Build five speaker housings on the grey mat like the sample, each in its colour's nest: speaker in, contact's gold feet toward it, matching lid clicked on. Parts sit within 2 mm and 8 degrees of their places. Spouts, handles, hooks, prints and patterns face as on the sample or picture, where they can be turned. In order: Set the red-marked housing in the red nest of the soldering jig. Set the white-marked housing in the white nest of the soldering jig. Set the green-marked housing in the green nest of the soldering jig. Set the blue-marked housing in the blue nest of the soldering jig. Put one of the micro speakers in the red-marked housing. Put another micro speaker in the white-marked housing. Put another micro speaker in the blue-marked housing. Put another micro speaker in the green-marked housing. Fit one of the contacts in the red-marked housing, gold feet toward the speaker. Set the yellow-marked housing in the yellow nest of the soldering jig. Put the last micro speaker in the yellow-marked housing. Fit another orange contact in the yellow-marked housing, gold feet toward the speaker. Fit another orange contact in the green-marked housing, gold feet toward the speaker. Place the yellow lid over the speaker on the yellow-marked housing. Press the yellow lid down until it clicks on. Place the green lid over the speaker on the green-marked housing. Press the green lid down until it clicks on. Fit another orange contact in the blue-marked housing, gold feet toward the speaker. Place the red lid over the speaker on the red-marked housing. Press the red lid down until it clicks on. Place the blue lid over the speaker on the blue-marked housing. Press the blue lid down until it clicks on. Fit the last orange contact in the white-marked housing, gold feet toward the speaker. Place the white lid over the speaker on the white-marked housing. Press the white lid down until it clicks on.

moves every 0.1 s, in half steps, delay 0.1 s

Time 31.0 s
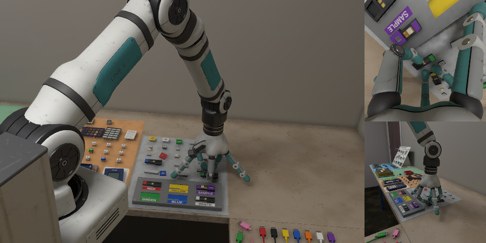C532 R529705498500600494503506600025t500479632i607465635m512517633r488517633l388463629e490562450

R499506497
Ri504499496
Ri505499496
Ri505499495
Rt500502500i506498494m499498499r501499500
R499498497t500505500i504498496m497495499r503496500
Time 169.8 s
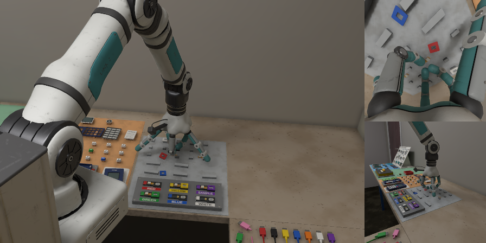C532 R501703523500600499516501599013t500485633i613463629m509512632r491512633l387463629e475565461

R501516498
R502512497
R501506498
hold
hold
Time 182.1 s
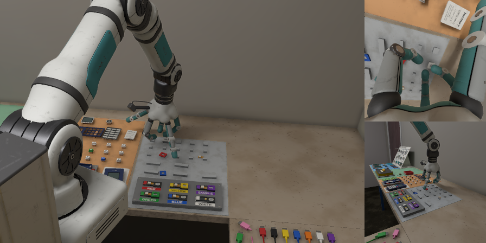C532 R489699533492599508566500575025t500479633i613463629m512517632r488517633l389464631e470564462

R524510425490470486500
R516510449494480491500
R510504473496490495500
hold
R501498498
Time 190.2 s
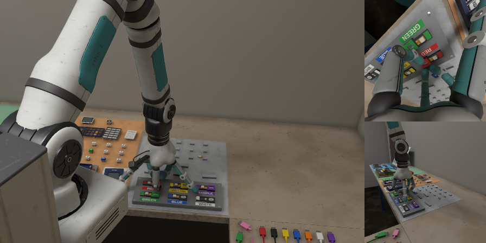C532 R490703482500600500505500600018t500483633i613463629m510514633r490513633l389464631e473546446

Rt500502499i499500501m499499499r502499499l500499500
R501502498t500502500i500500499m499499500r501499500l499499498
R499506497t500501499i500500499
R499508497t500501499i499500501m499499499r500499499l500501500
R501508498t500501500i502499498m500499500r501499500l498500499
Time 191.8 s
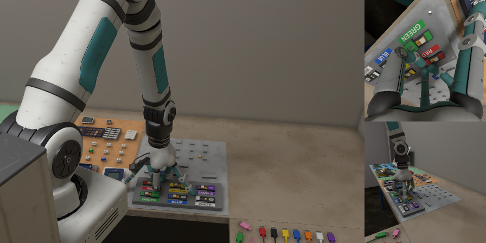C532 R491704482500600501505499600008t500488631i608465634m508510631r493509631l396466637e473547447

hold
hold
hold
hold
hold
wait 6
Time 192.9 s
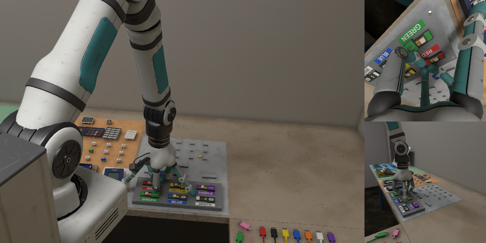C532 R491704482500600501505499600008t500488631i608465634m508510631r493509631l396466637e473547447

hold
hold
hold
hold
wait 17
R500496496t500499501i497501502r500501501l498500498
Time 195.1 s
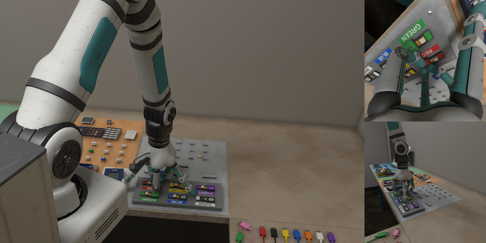C532 R491704482500600501505499600008t500488631i608465634m508510631r493509631l396466637e473547447

R500482496t500497501m501503501r498503501
R499472497t500494501i506498495m503505501r496506501l496499496
R498466499500502500500t500493501i511496491m504506501r495507501l489496490
R498472511501510503500
R498478529501522506500i504499496l490497491
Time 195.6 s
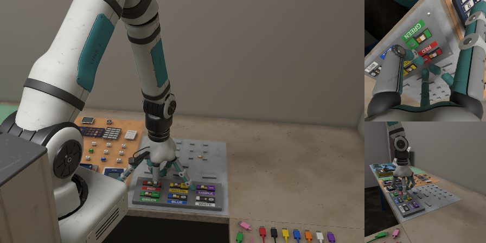C532 R490698482500600500507500600021t500481632i609464632m511515632r489515632l394465635e472544444

R494488553501540510500i502499498
R491496570503554514500i501500499l496499496
R490500579506560516500
R491498580507560514500l497499497
R490498579510560514500
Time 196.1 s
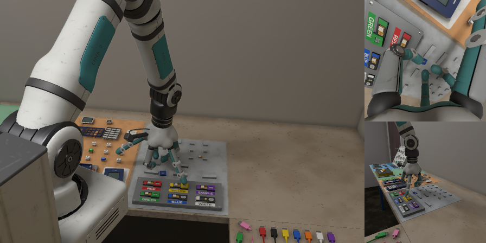C532 R488697500490599505549500587025t500480633i613463629m512516633r488517633l389464631e472547447

R490500575511558512500
R494498558509546508500
R495498537508530505500
R498498518505514503500
R500498504502504501500
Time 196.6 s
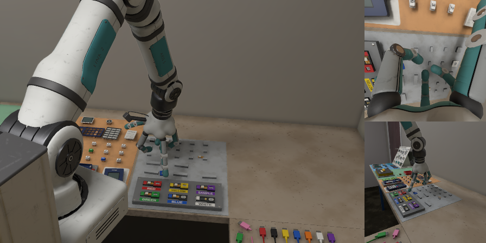C532 R486697516487598518580500560025t500480633i613464629m512517633r488517633l388464630e471551452

hold
hold
hold
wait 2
R498498518
R494498539
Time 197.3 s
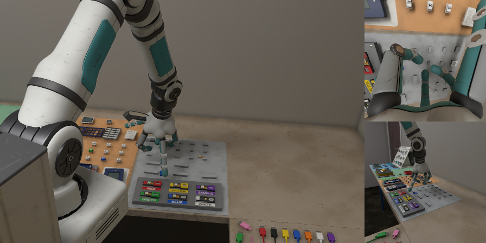C532 R486697517487597518580500559025t500480633i613464629m512517633r488517633l388464630e471551452

R491502547
R493506543
R497520524
R500530507
R501528498
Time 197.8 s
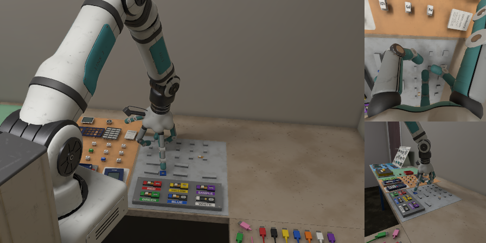C532 R484700527487598517580500560025t500480633i613464629m512517633r488517633l388464630e470557457

R501516498
R501506498
Rl501500501
R500500500
R502500504
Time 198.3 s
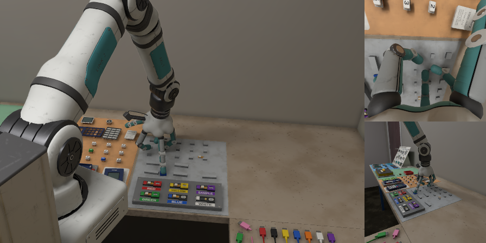C532 R484703527487598517580500559025t500480633i613464629m512517633r488517633l387463629e471560459

R503500509l501501501
R503500514
R504500517
R504500519l502501502
R506500520l503502502
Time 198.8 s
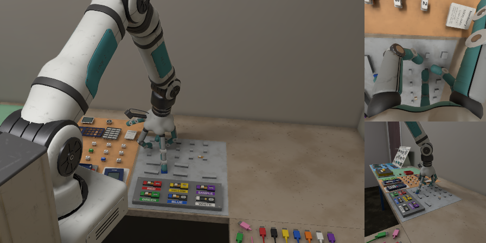C532 R485703531487598517580500559025t500480633i613464629m512517633r488517633l387463629e471562460

R506500520l502502502
R504500519l503502502
R503500518l503502502
R503500514l503501501
R502500508l497499495
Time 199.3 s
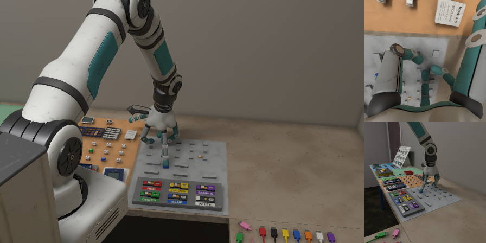C532 R486703536487598516580501559025t500480633i613464629m512517633r488517633l390465632e471565462

R501498503l496499494
R500494500l495499494
R501484498l496499494
R499476497l495499493
R499480497l497499497
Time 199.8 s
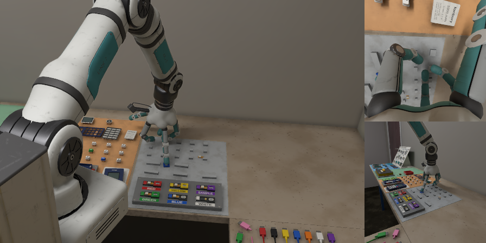C532 R486701537487598517580500560025t500480633i613464629m512517633r488517633l389464631e471565462

R501490498l498499498
hold
hold
R507498481498484499500t500499500m501501500l497499497
R516498460494464494500
R528498435490438489500
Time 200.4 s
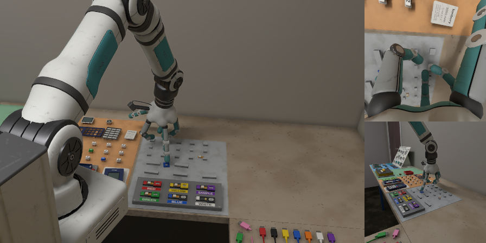C532 R487700536486598517577500563025t500479633i613464629m512517633r488517633l389464631e471563461

R535500416489416484500
R539502406491406480500
R538504408493408481500r500501500
R530504427495428485500
R520504451498452489500
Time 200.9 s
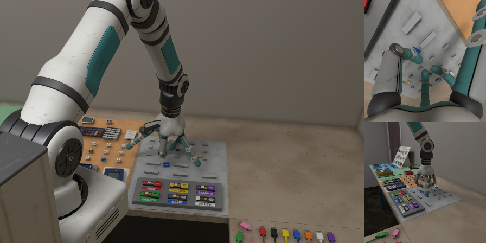C532 R496700514495600501514499599027t500479633i613464629m513517633r488517633l389464631e474557456

R510502473500476493500
R504498491499492497500
hold
hold
hold
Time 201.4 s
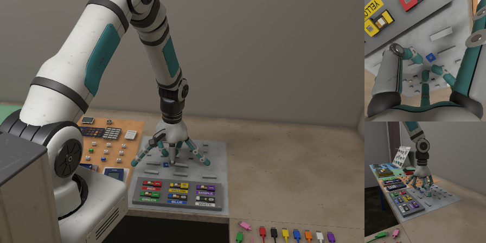C532 R499701508500600500491500600027t500479633i613464629m513517633r488518633l389464631e474555454

hold
hold
R488510507
R479522518500498500500
R484528514
R495524504
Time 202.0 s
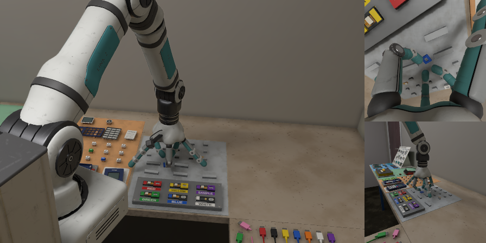C532 R496704510500600499490501600027t500479633i613464629m513517633r488518633l389464631e473557456

R499518497
R502512497
R501506498
hold
hold
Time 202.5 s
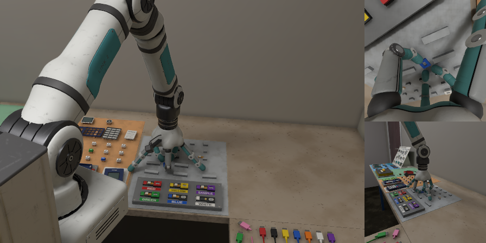C532 R496708511500600500490500600027t500479633i613464629m513517633r488518633l389464631e474561459

hold
Rt500504500m498497500r502497500l499499498
Rt500505500m497496500r503496500
Rt500505500m497496500r503495500
Rt500505500m497496500r503495500l497499497
Rt500501499m499499499r500498499
Ri497501503m499498498r501498498l498500498
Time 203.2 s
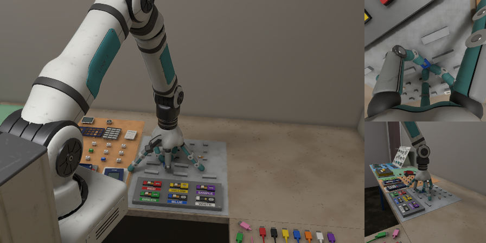C532 R496708511500600500490500600020t500483633i613464629m511515634r490515634l391464633e474561459

Rt500501498i495501504l499500499
Ri495502505
Ri496501504l499500499
hold
Ri499500500
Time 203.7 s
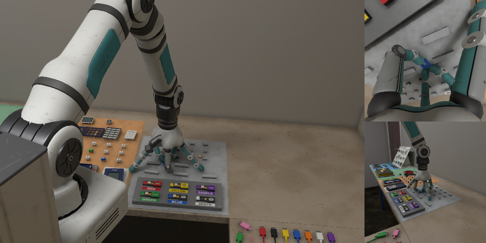C532 R496708511500600499490501600020t500482633i609465633m511515633r490514633l393465634e474561459

R501496498
R499490497
R500482496i499500501
R502476497
R505472489502490501500
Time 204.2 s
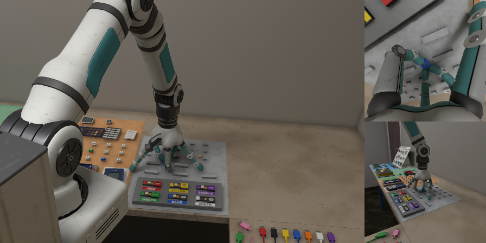C532 R496707511500600499490501600020t500482633i607465634m511514633r490514633l394466636e473559458

R508468472502474501500
R517474451500454500500
R524488425500430500500
R529498411500416500500
R530500410500412500500
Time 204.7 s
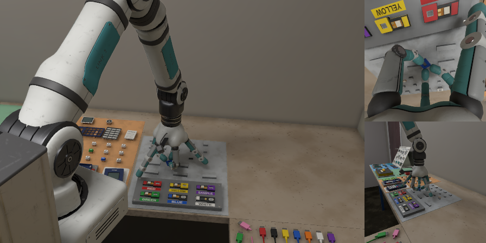C532 R499701501500600500458500591020t500482633i606465635m511514633r490514633l394466636e475552451

R529502411500414500500
R529504411500414500500
R527506413500414500500
R523508424498428499500
R517506444499446497500
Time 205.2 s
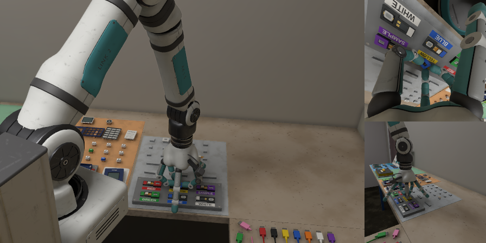C532 R506702477499600500405499532020t500482633i606465635m511514633r490514633l394466636e482547441

R511502469501468498500
R503500488500488500500
hold
hold
hold
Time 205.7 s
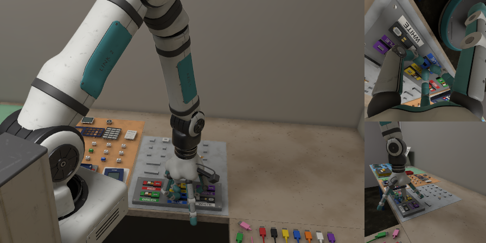C532 R509703469500600500400500506020t500482633i606465635m511514633r490514633l394466636e484546439

hold
hold
R499500497500496500500
R499500497500494500500
R498502499500496500500
R500504500
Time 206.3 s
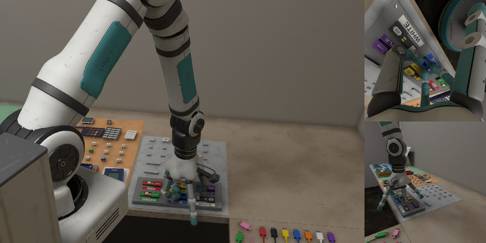C532 R509703469500600500400500503020t500482633i606465635m511514633r490514633l394466636e484546439

hold
hold
hold
hold
hold
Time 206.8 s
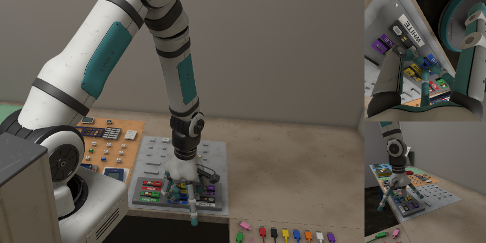C532 R509704469500600500400500503020t500482633i606465635m511515633r490514633l394466636e485547439

Rt500501499m500499499r500499499l498499499
Rt500500501m500499500r500499500l499500500
Rt500499500m500501500r500501500
Rm501501500r499501500
Rt500498500m501502500r499502500
Rt500497500i503499498m502503500r498503500l497499498
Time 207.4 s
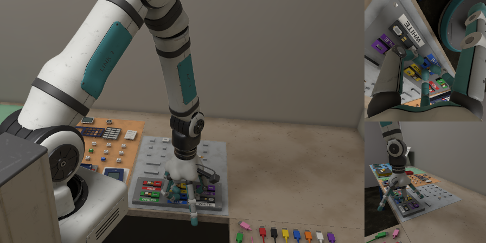C532 R509704469500600500400500503021t500481633i606465635m511515633r489515633l394466636e485547439

Ri505499496l495498495
Ri505499495
Ri504499496l495498495
Ri503499497m500500499
Rr500500499l497499498
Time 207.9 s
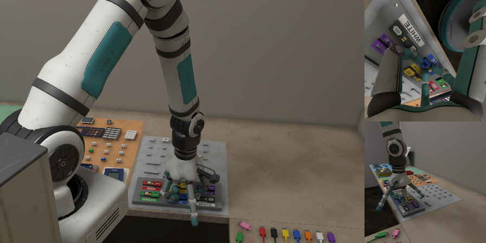C532 R509704469500600500400500503027t500478633i610464631m513518633r487518633l390465632e485547439

hold
hold
R499494497
R499490497
hold
hold
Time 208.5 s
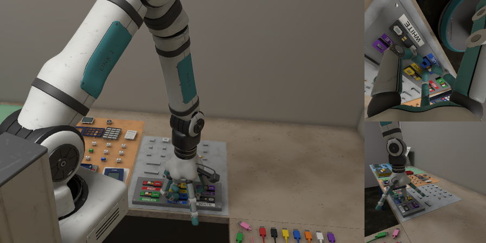C532 R509703469500600500400500503027t500478633i613463629m513517632r488517632l387464629e484546439

hold
R506498499t500504499m498498500r502497500
R508496498t500506499m497496500r503496500
hold
Rt500504500m497496500r503496500
